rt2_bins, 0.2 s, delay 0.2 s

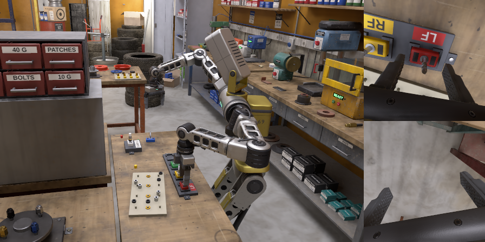R 478 -355 132, 0 0 -100, 75 66 0, 110. L 287 369 62, 0 0 -100, -26 97 0, 62. Base. Camera 307 1503 757, 0 -93 -36, -100 -1 4

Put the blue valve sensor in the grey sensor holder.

0 128 128 128 128 128 128 0 134 110 142 128 127 142 111 128 128 128
